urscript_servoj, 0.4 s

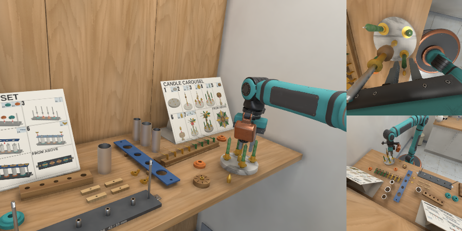R joints 30 -20 115 0 85 -133, 402 -195 109, 0 0 -100, -98 -22 0, 26. Camera 56 700 517, 59 -74 -32, -77 -64 8
servoj([0.5190, -0.3448, 2.0013, -0.0005, 1.4857, -2.3137])
rq_move(194)

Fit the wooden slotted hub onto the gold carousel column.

servoj([0.5109, -0.3336, 1.8294, -0.0005, 1.6457, -2.3056])
